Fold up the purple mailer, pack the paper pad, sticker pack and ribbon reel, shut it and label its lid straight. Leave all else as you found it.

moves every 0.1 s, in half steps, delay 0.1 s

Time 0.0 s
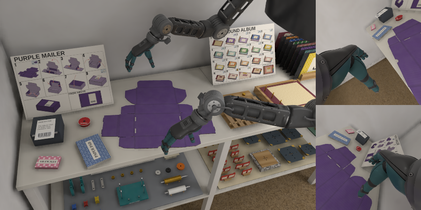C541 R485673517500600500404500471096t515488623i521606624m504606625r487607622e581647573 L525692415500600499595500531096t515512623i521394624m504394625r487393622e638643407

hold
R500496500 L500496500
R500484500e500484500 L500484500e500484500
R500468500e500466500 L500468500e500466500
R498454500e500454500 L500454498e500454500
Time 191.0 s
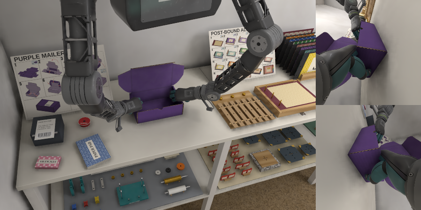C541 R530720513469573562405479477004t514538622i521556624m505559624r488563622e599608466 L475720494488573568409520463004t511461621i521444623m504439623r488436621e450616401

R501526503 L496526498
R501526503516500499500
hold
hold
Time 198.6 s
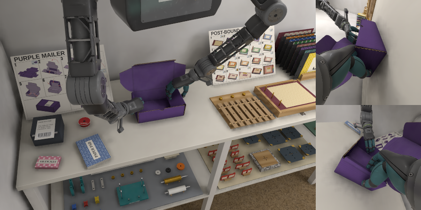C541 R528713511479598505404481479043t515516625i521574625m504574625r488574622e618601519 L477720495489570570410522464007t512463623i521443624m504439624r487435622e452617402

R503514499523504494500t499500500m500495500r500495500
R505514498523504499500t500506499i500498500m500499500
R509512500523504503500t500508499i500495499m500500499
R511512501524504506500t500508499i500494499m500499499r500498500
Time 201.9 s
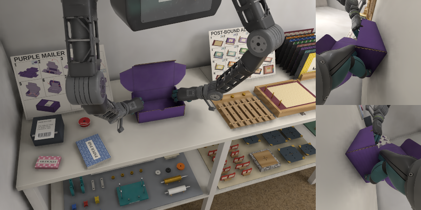C541 R533719512468574559405476479006t515536623i521556624m504558626r488562622e597607464 L477720495489571570410523464004t512462623i521445624m504440624r487436622e452617403

R502510501508502502500m500496498e492510507
R502514501507502499500t502507498i500501500e490510506
R502516501507500499500e489512508
R502518501510500498500t501507498i500498499r500497499e486514506
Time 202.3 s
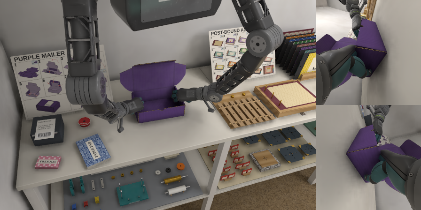C541 R532719512469572562405476480006t515535623i521556624m504558625r488562622e597607464 L477720495489571570410523464004t512462623i521445624m504440624r487436622e452617403

R503520499512500499500e482516504
R503520499512500499500t502507498
R504520500512500499500m500497499
hold
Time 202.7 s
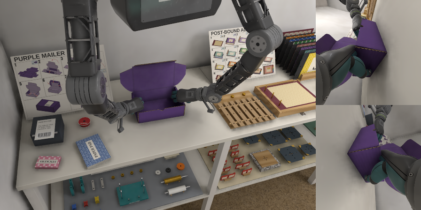C541 R532720512470572563405478480006t513535623i521555624m504558625r488562622e597608465 L477720495490571570410523464004t512462623i521445624m504440624r487436622e452617403

hold
hold
R502510501507498499500t501503499i500499500m500499499r500499500
R502502501503496499500t501500500i500500501m501500500r500501500
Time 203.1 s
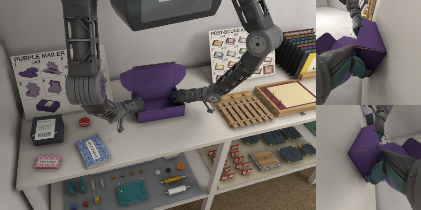C541 R532720512470572563404478481006t513535623i521555624m504558625r488562622e597608465 L477720495490571570410523464004t512462623i521445624m504440624r487436622e452617403

R501494503495494497500t500498500i500502500m500502500r500502500
R498484504484494492500t500496500i500504500m500504500r500505500
R499474506476494485500t501489501i500513500m499513500r500509500
R501464503472494481500t501474500i500520501m500521500r500516500
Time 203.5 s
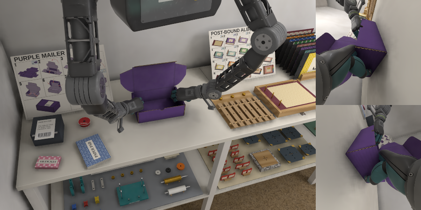C541 R532719512472578556404480479011t513532623i521557624m504560625r488564622e603606468 L477720495490571570410523464004t512462623i521445624m504440624r487435622e452617403

R502446492470496480500t502467501i500529502m500532500r500523500
R503430481468498483500t501475500i500528501r500519501
R510426481467498485500m500516500r500515500
R518434491468498488500t500497500r500510499
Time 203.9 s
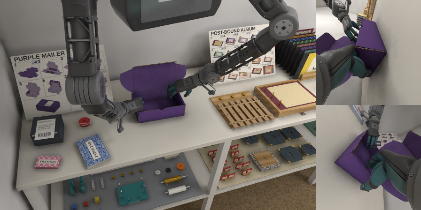C541 R532709510482591537403489480073t515501625i521587626m504591626r488587623e620598485 L477720495490570570410523464004t512462623i521445624m504440624r487435622e452617403

R535450512468500492500
R550466533465500497500
R560478552464502499500
R567486562465504502500
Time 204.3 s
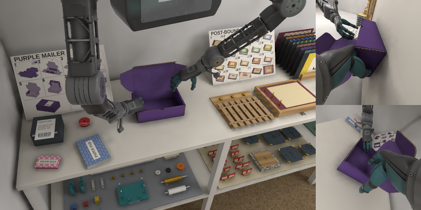C541 R540697513487599511402489482083t515498625i521595626m504596626r488597622e630583521 L477720495490571570410523464004t512462623i521445624m504440624r487435622e452617403

R568488563465504502500
R569490566465504502500
R564492572466504500500
R555496576470502500500e489482533
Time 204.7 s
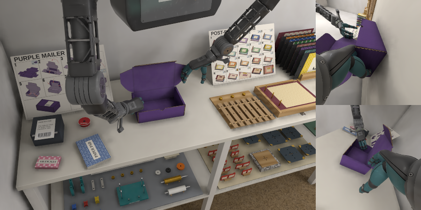C541 R552694523486598490402485488083t515498625i521595626m504596626r488597622e628574537 L477720495490571570410523464004t512462623i521445624m504440624r487435622e452617403

R526506588479502500500
R499516583
R488514557497500501500
hold
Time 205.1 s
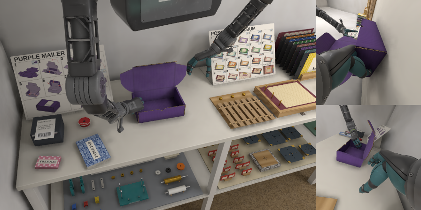C541 R558695540485596475402482492083t515498625i521595626m504596626r488597622e625574543 L477720495490571570410523464004t512462623i522445624m504440624r487435622e452617403

hold
hold
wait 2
L497514496t503486495i499506498m500503499r500502499
L499506497t500501500i500501500m500501500r500501500
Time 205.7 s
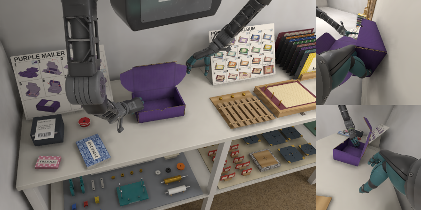C541 R557696543485596475402482492083t515498625i521595626m504596626r488597622e624575543 L477720495490571570410523464004t512462623i522445624m504440624r487435622e452617403

L499498497511502506500t500502500i500498500m500498500r500498500
L499490497t500504500i500496500m500496500r500496500
R500500500 L498478495t501511500i500488500m500489500r500491500
L501464494504502502500t502521500i500480501m500485500r500489500
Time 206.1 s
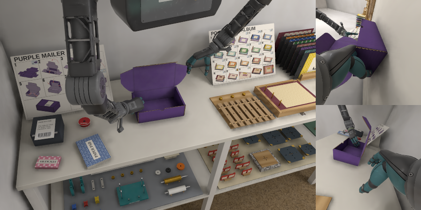C541 R558696543485596475402482492083t515498625i521595626m504596626r488597622e624575543 L477719494489569571409522465010t512465623i521442624m504438625r487433622e452617402

L504446488491506500500t502517501i500484501r500491500
L504434484477512497500t502510501i500490501
L493430467472512497500m500498501
L477436449474506498500
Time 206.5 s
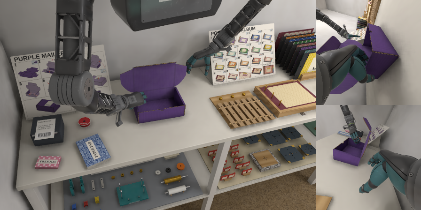C541 R558696543485596475402482492083t515498625i521595626m504596626r488597622e624575543 L478709492492574567407520468045t514483624i521424625m504423625r487422622e440611395

L462458430483498498500
L447480424493490501500
L444492418499488502500
L438496420498488504500e566440431
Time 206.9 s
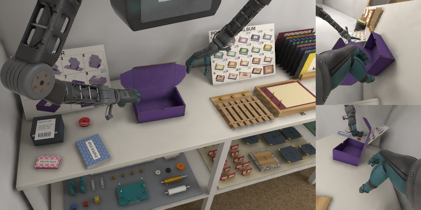C541 R558696543485596475402482492083t515498625i521595626m504596626r488597622e624575543 L469699477492582556408516464046t515484625i521423625m504423626r487422622e424596385

L441502423488490501500e513448459
L451508426475494496500e451456490
L450510433470496493500e420462510
L452510432469496490500
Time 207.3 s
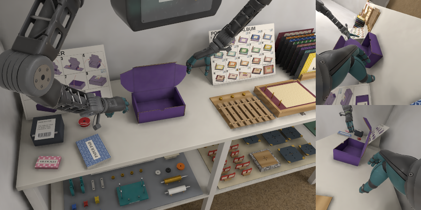C541 R557696543485596475402482492083t515498625i521595626m504596626r488597622e624575543 L457700461490588546411512457046t515484625i521423625m504423626r487422622e418586381

L453510430469496490500
L452510432468498492500
L453510430468498492500
L451510431470496493500
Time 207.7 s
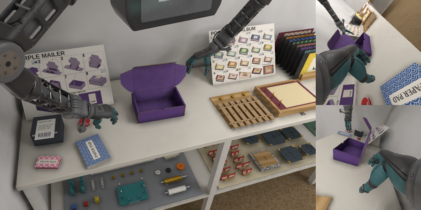C541 R557696543485596475402482492083t515498625i521595626m504596626r488597622e624575543 L448702445495597525412508453046t515484625i521423625m504423626r487422622e402579386

L451510431469496490500
L455510435471498491500
L469506461482498495500
hold
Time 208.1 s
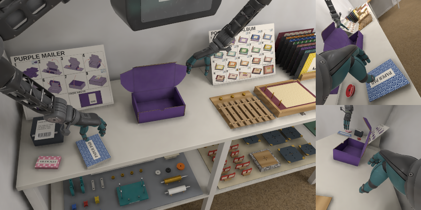C541 R557696543485596475402482492083t515498625i521595626m504596626r488597622e624575543 L439704432500600506414503450046t515484625i521423625m504423626r487422622e395575391

L501502498498500499500
hold
hold
hold
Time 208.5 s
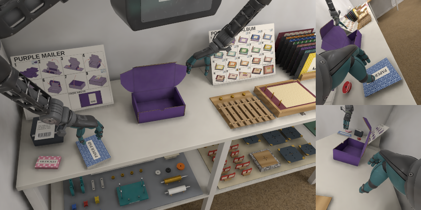C541 R557696543485596475402482492083t515498625i521595626m504596626r488597622e624575543 L438704431501600503414503449046t515484625i521423625m504423626r487422622e393574392

hold
L502500501
L504500502
hold
hold
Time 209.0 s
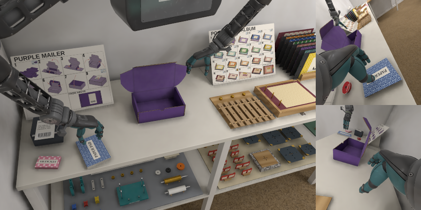C541 R557696543485596475402482492083t515498625i521595626m504596626r488597622e624575543 L438704431501600503414503449046t515484625i521423625m504423626r487422622e393574392

hold
Lt500502500i500497500m500499500
Lt500514500i500483498m500490499r500496500
Lt500532496i499470494m500478497r500486499
Lt500544487i499461488m500461490r500465493
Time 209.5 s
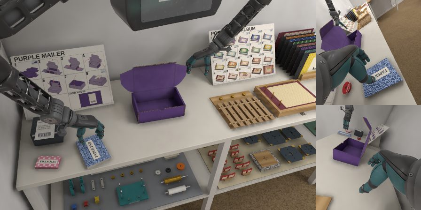C541 R557696543485596475402482492083t515498625i521595626m504596626r488597622e624575543 L438704431501600503414503449062t515492625i522413625m504417625r487420622e393574392

Lt499536485i500465485m500457484r501457485
Lt499522486i500479489r501467486
Lt500509491i500489492m500485491r501483491
Lt501504495r500491495
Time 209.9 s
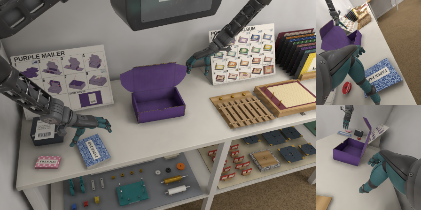C541 R557696543485596475402482492083t515498625i521595626m504596626r488597622e624575543 L438704431501600503414503449096t514534610i521373610m504372610r488376608e393574392

hold
L497516501t501493507i500511510m500512510r500509508
L493546501t500488510i500512510
L490568502498500499500t500490508i500508506m500508506r500506505
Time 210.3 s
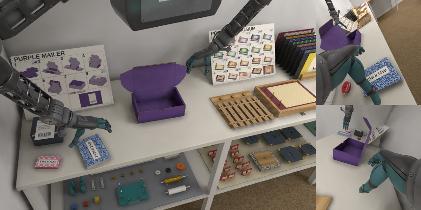C541 R557696543485596475402482492083t515498625i521595626m504596626r488597622e624575543 L438707431501600503414503449096t515533610i521375612m504375614r488375610e394575392

L495574502i500503500m500501499r500504502
L496564503t500503498i500501501m500501501
L500546500t500502498
L498526499t500500499
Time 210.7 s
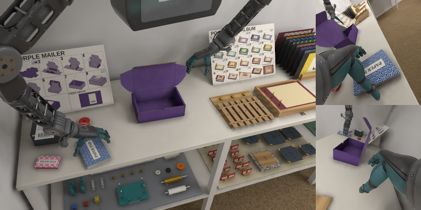C541 R558696543485596475402482492083t515498625i521595626m504596626r488597622e624575543 L437722431502600502414503449096t515527614i521381616m504381618r488381614e402590393

Lt500497502
L500502500t500493504i500505502m500503501
Lt500498502i500501500m500501500
hold
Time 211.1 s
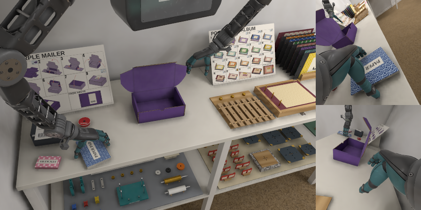C541 R557696543485596475402482492083t515498625i521595626m504596626r488597622e624575543 L436723431502600502414502449096t515522617i521384618m504383619r488381614e403591394

Lt500498501i500503502m500505503r500504503
Lt500496502i500503503
Li500504503r500504503
Lt500497502i500505503m500505503r500505503
Li500507504m500504503r500505503
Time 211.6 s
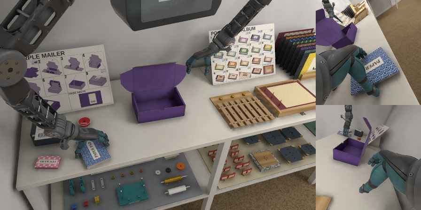C541 R557696543485596475402482492083t515498625i521595626m504596626r488597622e624575543 L436723431502600502414502449096t515520619i521387620m504388622r488385617e403591394

Lm500505503r499505503
Lt500496503i500506503m500505502r499505503
Lt500495503i500501501m500506501r500505502
Lt500494502m500506500r500506501
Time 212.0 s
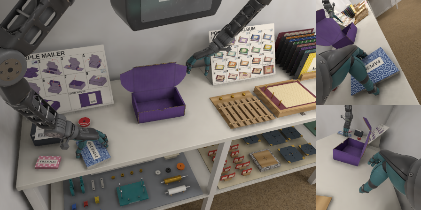C541 R558696543485596475402482492083t515498625i521595626m504596626r488597622e624575543 L437723431502600502414503449096t515517621i521394624m504392625r487392621e403591393

Lt500492503r500505500
Lm500506501r500504500
Lt500498501m500507501r500499500
Lt500501500m500502501
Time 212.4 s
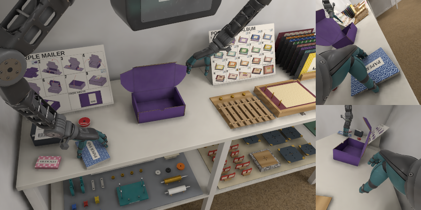C541 R557696543485596475402482492083t515498625i521595626m504596626r488597622e624575543 L437723431502600502414502449096t515513623i521393624m504396625r487396621e403591393

Lt500488503i500506502m500505501r500502500
Lt501474505i500513503m500508501r500503501
Lt501464505i500517504m500511501r500505501
Lm500512501r500506501
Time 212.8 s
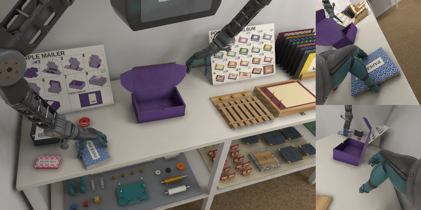C541 R557696543485596475402482492083t515498625i521595626m504596626r488597622e624575543 L436723431501600502414502449096t515511623i521396624m504396625r487396622e403591393

Lt501464504i500520504m501516500
L502504501500500500500
hold
hold
hold
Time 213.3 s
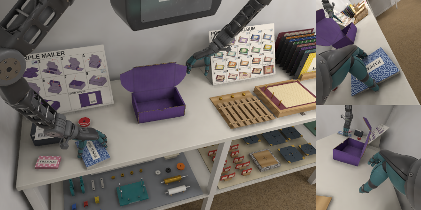C541 R557696543485596475402482492083t515498625i521595626m504596626r488597622e624575543 L436722431501600502414502449096t515511623i521396625m504397625r487397622e402591394

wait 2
L502498501
L502492501
L503466499
L502426501500496500500
L507412508503488499500t499464503i499519504r501506501
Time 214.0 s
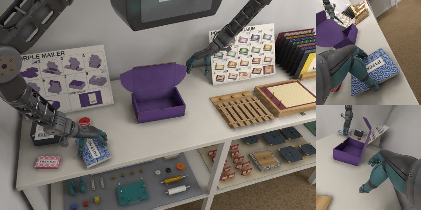C541 R558696543485596475402482492083t515498625i521595626m504596626r488597622e624575543 L437715431501600502414502448096t516511624i521396625m504397625r487397622e398584393

L520426522507476495500
L531450530510468494500e541474452
L530468534512466495500
L526478532512464495500
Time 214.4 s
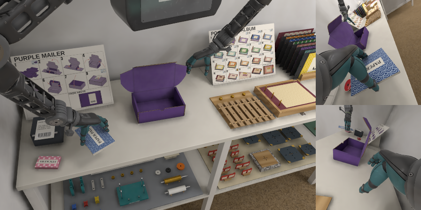C541 R557696543485596475402482492083t515498625i521595626m504596626r488597622e624575543 L441704436503600507425507435096t516510624i521396625m504397625r488397621e400576387

L525480534510464494500e569502460
L526482532509466496500t498465503e547502475
L524484531511468497500e524502488
L523484528509468496500e514504494
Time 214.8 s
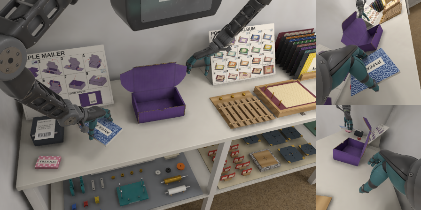C541 R558696543485596475402482492083t515498625i521595626m504596626r488597622e624575543 L446700443504599515444515419096t516510624i521396625m504397625r488397621e412576379

L525484529509468496500e520506492
L530482534509466496500e530510491
L538482540506464497500e548514487
L543484548505464496500e567520484
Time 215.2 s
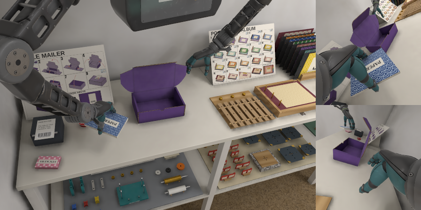C541 R557696543485596475402482492083t515498625i521595626m504596626r488597622e624575543 L452696450503597522465522409096t515511623i521396625m504398625r488397621e417578377

L556488561504464497500e600528483
L564490572501468498500e634534487
L572492581496474498500e662534498
L568496577496478498500e667528514
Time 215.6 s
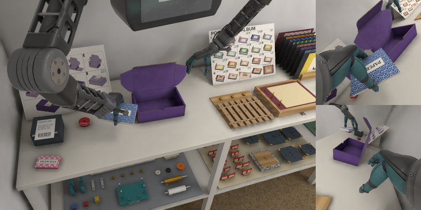C541 R558696543485596475402482492083t515498625i521595626m504596626r488597622e624575543 L464694463499597524489524403096t515511623i521396625m504398625r488397621e437583374

L551496557496484498500e627518522
L533498536497490501500e580508520
L520498526497494501500e557506517
L521500525497494501500e551506518
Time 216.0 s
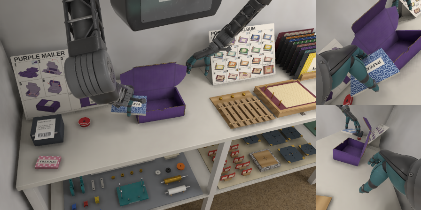C541 R557696543485596475402482492083t515498625i521595626m504596626r488597622e624575543 L474694474498598520500520402096t515511623i521396625m504398625r488397621e467588378

L522498527500494500500e531510514
L524496527500494500500e474524507
L538500536494492499500e450544512
L561506551489486499500e471558532
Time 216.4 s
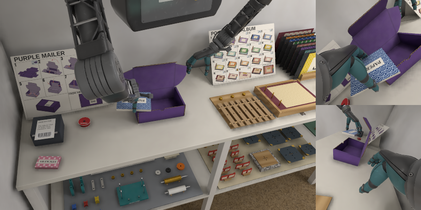C541 R558696543485596475402482492083t515498625i521595626m504596626r488597622e624575543 L479693479497598520505520402096t515511623i521396625m504398625r488397621e469590380

L585510561487482495500e501566550
L592510562485482494500t498465504i500518504r500507501e510568562
L590512557484484496500e514568571
L590514557484484496500e521564579
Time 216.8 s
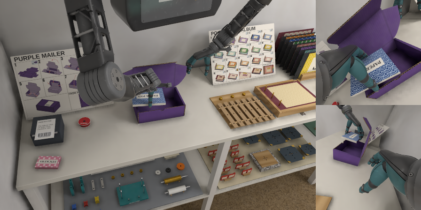C541 R557696543485596475402482492083t515498625i521595626m504596626r488597622e624575543 L496696492497599510518510402096t515511623i521396625m504398625r488397621e467603389

L569510541488488496500e518546564
L533502520
L504500500
hold
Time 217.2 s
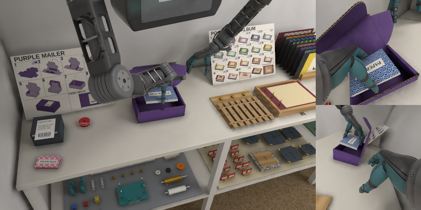C541 R558696543485596475402482492083t515498625i521595626m504596626r488597622e624575543 L507697498499600503525503403096t514512623i521397625m504398625r488398621e470613401

hold
Lt501464504i499516503m500514500
hold
L498500499
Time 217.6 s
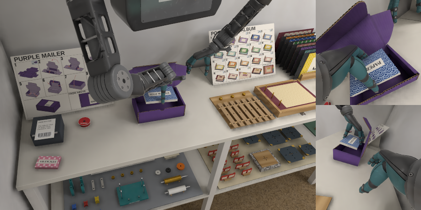C541 R557696543485596475402482492083t515498625i521595626m504596626r488597622e624575543 L507697498499600503525503403096t515511623i521397625m504398625r487398621e470613401

hold
hold
hold
L494522506498500499500e476520519
L487546511e467532532
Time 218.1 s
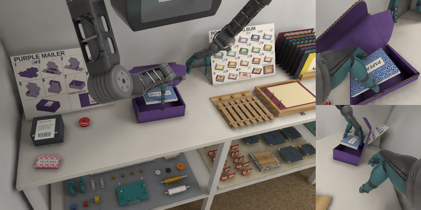C541 R557696543485596475402482492083t515498625i521595626m504596626r488597622e624575543 L507698498499600503525504403096t516511623i521397625m503398625r487398621e470613401

L485562510t498464504r501507502e479528536
L495566502500500500500
L500568500
L499566502
